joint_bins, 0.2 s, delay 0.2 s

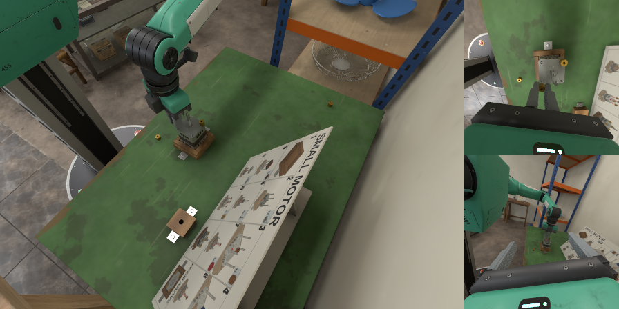R joints -27 48 43 132 -37 76 -83, 323 -310 329, 14 99 -7, 90 -10 42, 110. L joints 88 31 -100 117 -97 81 163, 463 71 117, -1 0 -100, 97 -24 -1, 12. Torso joints 643. Base. Camera 795 -177 617, -27 42 -87, 84 54 0

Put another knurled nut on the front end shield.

128 128 128 128 128 128 128 255 127 128 127 127 127 127 128 1 128 128 128 128
